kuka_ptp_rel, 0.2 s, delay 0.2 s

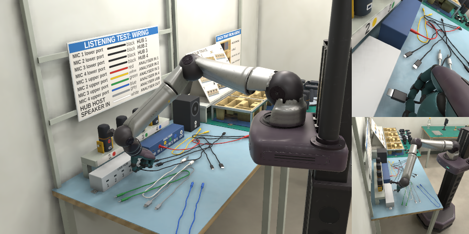R joints 22 84 49 73 90 -84 -12, 596 -55 27, 17 -3 -98, -41 -91 -4, 0, tips 18 38 106, 19 52 107, 6 45 63, -10 42 56, -22 42 50. Torso joints 773. Base. Camera 87 1109 729, 27 -90 -35, -96 -27 -4

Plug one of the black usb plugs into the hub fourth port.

; hold
